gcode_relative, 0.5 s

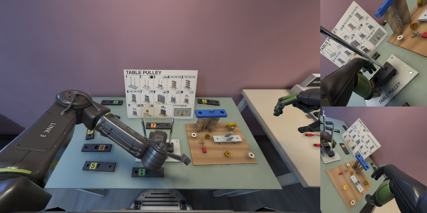R 309 -399 335, 1 1 -100, 91 42 1, 53, tips 15 13 124, 23 80 125, 6 81 125, -10 41 66, -22 39 59. L 337 0 77, 7 10 -99, -98 19 -5, 53, tips 15 -13 125, 24 -81 126, 7 -80 126, -10 -40 65, -22 -39 59. Base. Head 0 49. Camera 99 -3 636, 66 0 -75, 0 -100 0

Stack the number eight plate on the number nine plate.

T1 G91 G1 X-0.5 Y-0.6 Z-0.1 A0.0 B0.0 C0.0 S52.6
T2 G91 G1 X-62.7 Y8.2 Z26.8 A-1.2 B0.3 C-12.6 S55.6
T2 M100 (index) 0.0 -1.8 0.0
T2 M100 (middle) 0.0 -2.1 0.0
